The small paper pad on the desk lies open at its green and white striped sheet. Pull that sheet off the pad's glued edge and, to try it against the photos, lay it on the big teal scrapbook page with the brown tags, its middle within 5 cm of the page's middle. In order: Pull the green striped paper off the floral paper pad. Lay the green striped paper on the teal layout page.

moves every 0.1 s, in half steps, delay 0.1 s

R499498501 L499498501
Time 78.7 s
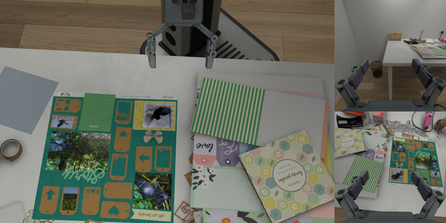C562 R507710388496573432400493498106e448628462 L670703477496507400400499504106e617649566

R499504501 L499504501
R499518501e501520501 L499518501e500518500
R500538500e503540503 L499538501e500538497
R500554500e504556504 L500554500e500554497
R500562500e504564507 L500562500e500560494
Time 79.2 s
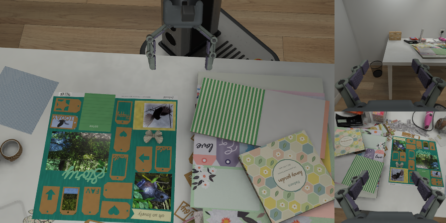C562 R507714388496573432400493498106e449633463 L670707477496507400400499504106e617654566

R499560501e501560504 L500560500e500560497
R499548501e495548491 L499548501e500554506
R499530501e492530489 L499528501e500536508
hold
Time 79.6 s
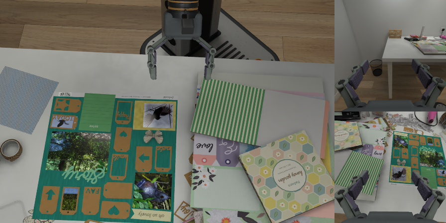C562 R507723388496573432400493498106e448641463 L670716477496507400400499504106e617662566

hold
hold
hold
R510482502507512490460
R520470503514522483460
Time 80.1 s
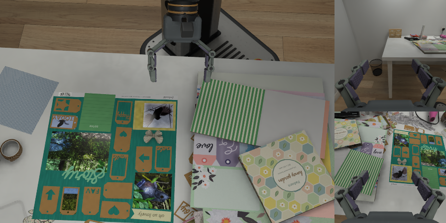C562 R507724388496573432400493498106e448641462 L670717477496507400400499504106e617663566

R530470505522530476460
R534482506523534475460
R534494506525536474500
R534498509525536474500
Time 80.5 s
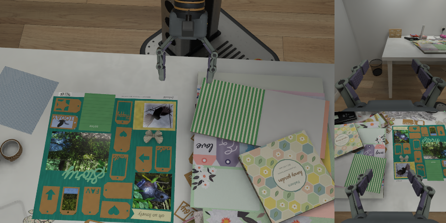C562 R512720389496580441401505514076e448640453 L670717477496507400400499504106e617663566

R532498508525536474500
R534498506525536474500
R534500506526536472500
R534500506525536471500
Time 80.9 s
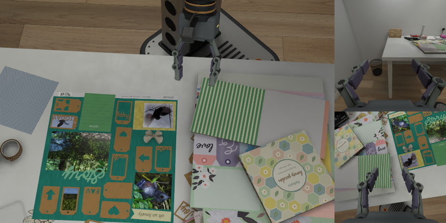C562 R517720390497588453407516535064e449641447 L670717477496507400400499504106e617663567

R534500506523536472500
R534500506523536472500
R535500508525536474500
R535498508526536472500
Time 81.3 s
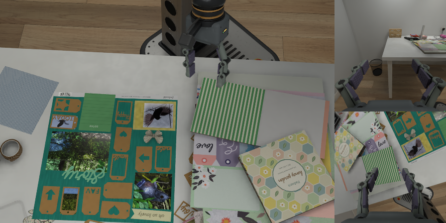C562 R522720391503593464419523554064e451641442 L670717477496507400400499504106e617663567

R535498508526536472500
R534498506523536472500
R535498505523536472500
R537498506523536472500
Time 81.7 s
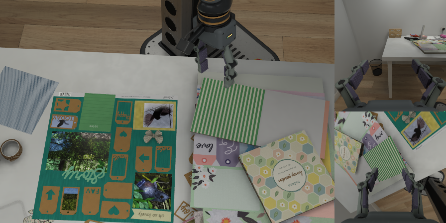C562 R528720392511596476436525572064e452640438 L670717477496507400400499504106e617663567

R537498506525536471500
R535498508525536471500
R534498506525536471500
R534498506523536472500
